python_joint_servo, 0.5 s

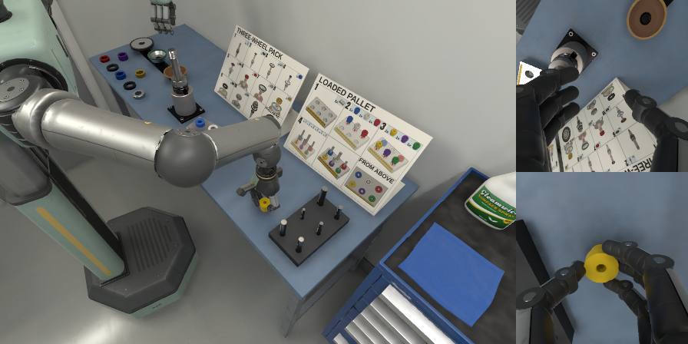R joints 97 53 -125 92 -61 4 29, 522 -384 842, 0 0 -100, -15 99 0, 33, tips 0 -26 145, 23 9 147, 0 24 146, -23 7 146. L joints 143 49 -133 113 -78 30 16, 475 310 1126, -1 -1 -100, 63 78 -1, 50, tips 0 34 145, 23 -33 146, 0 -33 146, -23 -33 147. Torso joints 763. Base. Camera 261 -848 1667, 28 55 -78, 89 -45 0
right.servo_j([1.700, 0.933, -2.181, 1.601, -1.062, 0.065, 0.508])
right.gripper.move(0.033)
right.move_thumb(0.000, -0.026, 0.145)
right.move_index(0.023, 0.009, 0.147)
right.move_middle(0.000, 0.024, 0.146)
right.move_ring(-0.023, 0.007, 0.146)
left.servo_j([2.497, 0.849, -2.317, 1.971, -1.363, 0.529, 0.271])
left.gripper.move(0.050)
left.move_thumb(0.000, 0.034, 0.145)
left.move_index(0.023, -0.033, 0.146)
left.move_middle(0.000, -0.033, 0.146)
left.move_ring(-0.023, -0.033, 0.147)
torso.move(0.763)
base.move(0.000, 0.000, 0.000)

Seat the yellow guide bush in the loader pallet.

right.servo_j([1.834, 0.926, -2.147, 1.781, -1.182, 0.084, 0.537])
right.gripper.move(0.017)
right.move_thumb(0.000, -0.013, 0.141)
right.move_index(0.023, -0.001, 0.144)
right.move_middle(0.000, 0.016, 0.144)
right.move_ring(-0.023, 0.001, 0.144)
left.servo_j([2.496, 0.849, -2.317, 1.971, -1.362, 0.529, 0.271])
left.gripper.move(0.049)
left.move_index(0.023, -0.032, 0.146)
left.move_middle(0.000, -0.034, 0.146)
left.move_ring(-0.023, -0.032, 0.147)
